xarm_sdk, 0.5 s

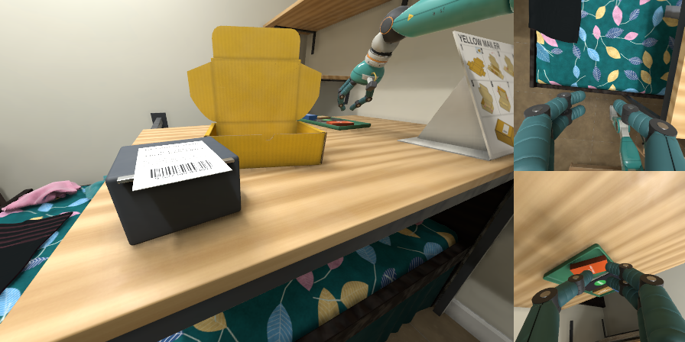R 650 -631 933, 53 -16 -83, 51 85 15, 17, tips 0 -18 145, 12 16 146, -12 17 146. L 437 321 984, 18 0 -98, 1 -100 0, 39, tips 0 29 145, 12 -28 146, -12 -28 146. Base. Head -26 24. Camera 183 -40 980, 82 -40 -41, -44 -90 0
right.set_servo_cartesian([650.5, -630.9, 933.1, 169.6, 32.0, 143.6])
right.set_gripper_position(117)
right.move_thumb(0.0, -17.7, 145.2)
right.move_index(11.5, 16.5, 146.4)
right.move_middle(-11.5, 16.9, 146.3)
left.set_servo_cartesian([436.8, 320.8, 984.2, 179.8, -10.6, 0.5])
left.set_gripper_position(265)
left.move_thumb(0.0, 28.7, 145.1)
left.move_index(11.5, -27.7, 146.3)
left.move_middle(-11.5, -27.8, 146.1)
base.move(0.0, 0.0, 0.0)
head.move(-26.0, 24.0)

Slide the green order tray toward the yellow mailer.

right.set_servo_cartesian([655.1, -636.8, 932.8, 168.0, 32.2, 139.9])
right.move_thumb(0.0, -18.0, 145.2)
right.move_index(11.5, 16.9, 146.1)
right.move_middle(-11.5, 17.2, 146.4)
left.set_gripper_position(268)
left.move_thumb(0.0, 29.0, 145.2)
left.move_index(11.5, -28.4, 146.2)
left.move_middle(-11.5, -28.3, 146.1)
head.move(-26.0, 24.2)
